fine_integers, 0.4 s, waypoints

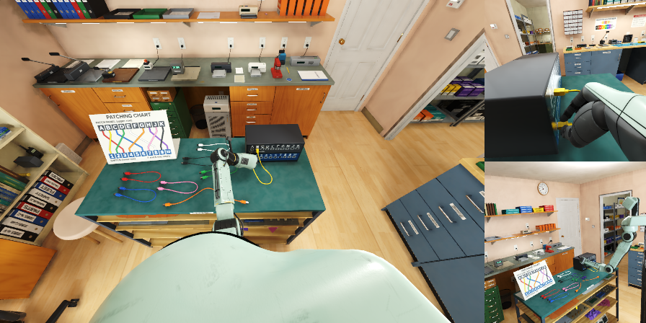R 588 -398 922, 43 -46 -78, -73 -68 0, 0, tips 12 48 146, 22 72 151, 8 54 76, -14 52 68. Base. Head -31 52. Camera 93 -38 1677, 53 -32 -79, -51 -86 0
58813,-39764,92243,25059,-10867,8896,0,1232,4778,14625,2200,7164,15085,802,5427,7587,-1366,5212,6770,0,0,0,-5387,9072

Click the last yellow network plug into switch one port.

59169,-39992,91573,24269,-10315,10402,52,2358,7676,13354,2750,3635,13403,799,5383,7602,-1365,5221,6773,-17,0,-2,-5380,9071
